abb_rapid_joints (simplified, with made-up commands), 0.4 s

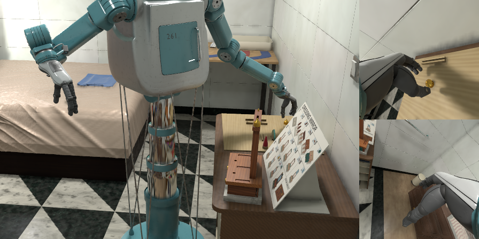R joints -43 33 71 123 76 -84 -22, 189 -540 395, -1 1 -100, 100 -1 -1, 96, tips 15 -12 123, 21 106 124, 4 106 125. L joints -10 32 24 54 -1 -41 69, 196 685 64, 0 1 -100, -9 -100 -1, 52, tips 15 -13 124, 24 -80 126, 6 -80 125. Torso joints 554. Base. Camera 1310 -1065 832, -69 62 -38, 66 75 1
T_ROB_R: MoveAbsJ [-42.7,32.6,71.3,123.1,75.7,-83.6,-21.5], v10, fine, tool0;
T_ROB_R: g_MoveTo 96.0;
T_ROB_R: Set_thumb [15.0,-12.0,123.1];
T_ROB_R: Set_index [21.2,105.7,124.2];
T_ROB_R: Set_middle [4.0,106.3,125.3];
T_ROB_L: MoveAbsJ [-9.8,32.0,23.8,53.8,-1.1,-40.7,68.6], v10, fine, tool0;
T_ROB_L: g_MoveTo 52.0;
T_ROB_L: Set_thumb [15.4,-13.5,124.5];
T_ROB_L: Set_index [23.6,-80.4,125.6];
T_ROB_L: Set_middle [6.2,-80.4,125.4];
Set_torso [554.3];
Set_base [0.0,0.0,0.0];

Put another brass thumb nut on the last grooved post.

T_ROB_R: Set_index [21.2,105.6,124.3];
T_ROB_L: MoveAbsJ [-5.8,31.7,22.5,45.1,-3.3,-35.0,69.2], v100, fine, tool0;
T_ROB_L: g_MoveTo 29.0;
T_ROB_L: Set_thumb [15.4,-26.1,124.5];
T_ROB_L: Set_index [23.6,-68.4,125.6];
T_ROB_L: Set_middle [6.2,-68.3,125.4];
Set_base [0.1,-0.1,0.0];
